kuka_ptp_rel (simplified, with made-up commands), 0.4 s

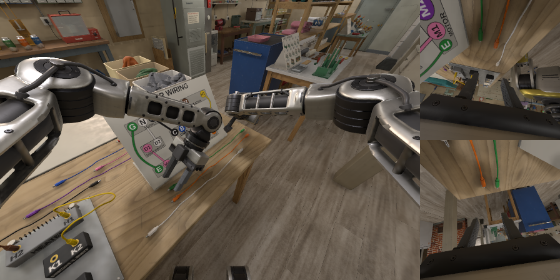R joints 90 14 -115 68 50 -77 -71, 641 -183 916, 56 -49 -67, 65 76 0, 50. L joints 94 8 -118 85 118 -105 26, 332 112 917, -51 51 -69, -71 -70 0, 50. Torso joints 421. Base. Head 0 45. Camera 122 0 1297, 71 0 -71, 0 -100 0

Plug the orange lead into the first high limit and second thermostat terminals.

R: PTP_REL {A1 -1.89, A2 -0.49, A3 -0.47, A4 -1.26, A5 -1.24, A6 1.32, A7 0.59}
L: PTP_REL {A1 -2.69, A2 -1.63, A3 -1.01, A4 -3.23, A5 -0.96, A6 -0.42, A7 -1.05}
